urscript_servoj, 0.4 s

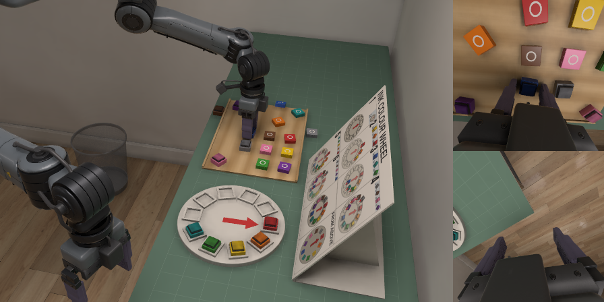R joints -14 -1 3 112 -1 -97 -2, 349 -259 957, 0 0 -100, 0 -100 0, 94. L joints -20 9 31 87 -51 -67 35, 241 442 826, 0 0 -100, 24 -97 0, 46. Torso joints 643. Base. Camera 790 -589 1641, -41 68 -61, 85 53 2
servoj([-0.2482, -0.0131, 0.0437, 1.9487, -0.0139, -1.7001, -0.0317]) # right
rq_move(0) # right
servoj([-0.3425, 0.1646, 0.5415, 1.5257, -0.8865, -1.1676, 0.6078]) # left
rq_move(131) # left
set_torso([0.643])
set_base([0.000, 0.000, 0.0000])

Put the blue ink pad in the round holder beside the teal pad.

rq_move(201) # left
set_base([0.000, 0.000, -0.0002])
